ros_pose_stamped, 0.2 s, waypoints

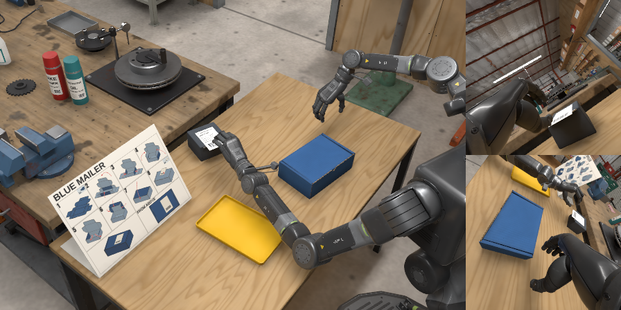R 615 -73 959, -1 -14 -99, 8 99 -14, 70, tips 15 5 124, 21 89 125, 4 90 125, -12 90 122, -28 91 109. L 712 332 924, 88 0 -47, -47 0 -88, 30, tips 15 -24 124, 21 -69 125, 4 -70 125, -12 -70 122, -27 -72 110. Base. Camera -438 1005 2093, 63 -39 -68, -52 -85 0
right_pose: {position: {x: 0.6145, y: -0.0733, z: 0.9594}, orientation: {x: -0.039, y: -0.997, z: 0.071, w: 0.003}}
right_gripper: {position: 0.0699}
right_thumb: {thumb_x: 0.0154, thumb_y: 0.0046, thumb_z: 0.1243}
right_index: {index_x: 0.0212, index_y: 0.0894, index_z: 0.1255}
right_middle: {middle_x: 0.0040, middle_y: 0.0896, middle_z: 0.1254}
right_ring: {ring_x: -0.0124, ring_y: 0.0898, ring_z: 0.1218}
right_little: {little_x: -0.0277, little_y: 0.0909, little_z: 0.1086}
left_pose: {position: {x: 0.7120, y: 0.3324, z: 0.9239}, orientation: {x: -0.606, y: 0.606, z: -0.365, w: 0.364}}
left_gripper: {position: 0.0303}
left_thumb: {thumb_x: 0.0153, thumb_y: -0.0243, thumb_z: 0.1240}
left_index: {index_x: 0.0208, index_y: -0.0693, index_z: 0.1255}
left_middle: {middle_x: 0.0042, middle_y: -0.0698, middle_z: 0.1251}
left_ring: {ring_x: -0.0122, ring_y: -0.0695, ring_z: 0.1215}
left_little: {little_x: -0.0273, little_y: -0.0722, little_z: 0.1095}
base: {forward: 0.0000, left: 0.0000, turn_left: 0.000}

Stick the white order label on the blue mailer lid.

right_pose: {position: {x: 0.6143, y: -0.0733, z: 0.9597}, orientation: {x: -0.039, y: -0.997, z: 0.071, w: 0.003}}
right_gripper: {position: 0.0701}
right_thumb: {thumb_x: 0.0153, thumb_y: 0.0053, thumb_z: 0.1243}
right_index: {index_x: 0.0212, index_y: 0.0892, index_z: 0.1255}
right_ring: {ring_x: -0.0124, ring_y: 0.0896, ring_z: 0.1218}
right_little: {little_x: -0.0277, little_y: 0.0916, little_z: 0.1087}
left_pose: {position: {x: 0.7268, y: 0.3319, z: 0.8937}, orientation: {x: -0.606, y: 0.606, z: -0.365, w: 0.364}}
left_gripper: {position: 0.0297}
left_thumb: {thumb_x: 0.0150, thumb_y: -0.0239, thumb_z: 0.1248}
left_index: {index_x: 0.0207, index_y: -0.0687, index_z: 0.1256}
left_middle: {middle_x: 0.0039, middle_y: -0.0692, middle_z: 0.1251}
left_ring: {ring_x: -0.0122, ring_y: -0.0702, ring_z: 0.1216}
left_little: {little_x: -0.0274, little_y: -0.0724, little_z: 0.1095}
base: {forward: 0.0001, left: 0.0003, turn_left: -0.001}
